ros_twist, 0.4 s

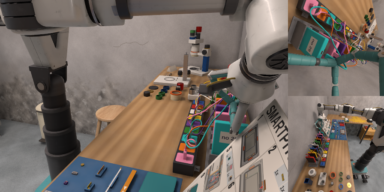R 695 -254 197, -4 76 -65, 12 65 75, 0, tips 0 -5 164, 6 1 168, -7 2 167. Base. Camera 611 -766 409, -23 90 -36, 97 25 -1

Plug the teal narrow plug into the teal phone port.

twist: {linear: {x: 0.004, y: 0.007, z: -0.023}, angular: {x: 0.00, y: -0.10, z: -0.26}}
gripper: {position: 0.000}
thumb: {thumb_x: 0.000, thumb_y: 0.000, thumb_z: 0.000}
index: {index_x: 0.000, index_y: 0.000, index_z: 0.000}
middle: {middle_x: 0.000, middle_y: 0.000, middle_z: 0.000}
cmd_vel: {linear: {x: 0.000, y: 0.000}, angular: {z: 0.000}}
